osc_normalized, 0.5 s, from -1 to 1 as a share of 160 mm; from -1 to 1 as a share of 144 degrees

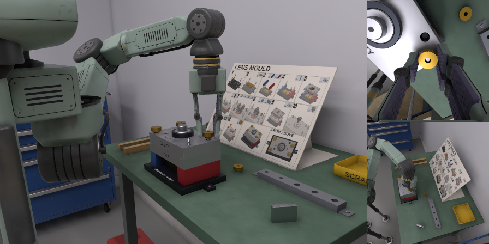R 539 -49 987, 0 0 -100, 80 -60 0, 26. Base. Camera 76 -605 1188, 56 79 -24, 81 -58 -4

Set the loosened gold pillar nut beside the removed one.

[0.000, -0.001, 0.003, -0.002, 0.002, 0.228, 0.65, 0.000, 0.000, 0.000]
